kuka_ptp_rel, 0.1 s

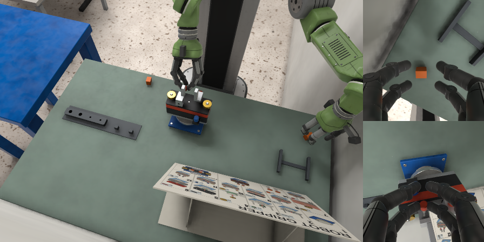R joints -30 -34 39 102 147 88 98, 434 -28 918, 52 16 -84, 1 98 19, 6, tips 19 -11 147, 18 11 147, -18 12 147, -18 -12 147. L joints 30 -5 56 43 143 114 -125, 466 421 864, 0 0 -100, 54 -84 0, 38, tips 18 27 147, 18 -27 146, -18 -27 147, -18 27 147. Torso joints 796. Base. Camera 933 111 1603, -46 -15 -88, -30 95 -1

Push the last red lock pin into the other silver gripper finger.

R: PTP_REL {A1 0.38, A2 0.22, A3 -0.06, A4 -0.12, A5 0.37, A6 -0.15, A7 -0.08}
R: GRIP(6.6)
L: PTP_REL {A1 0.01, A2 -0.12, A3 0.08, A4 0.08, A5 -0.01, A6 0.04, A7 -0.03}
L: GRIP(37.4)
